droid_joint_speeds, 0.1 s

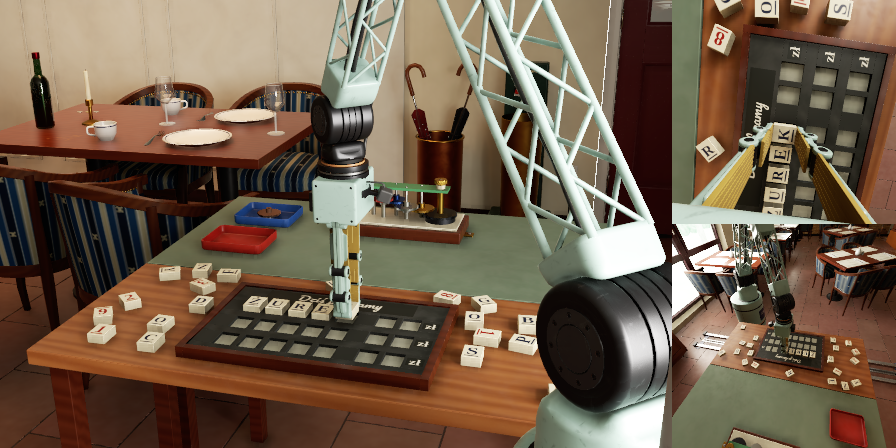R joints 46 35 117 0 29 -46, 490 -485 56, -1 1 -100, 0 100 1, 43. Torso joints 12. Base. Camera 79 854 690, 29 -90 -33, -95 -30 -2

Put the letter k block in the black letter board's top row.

[0.00, 0.00, 0.01, 0.00, -0.02, 0.00, 0.81, 0.000, 0.000, 0.000, 0.00]
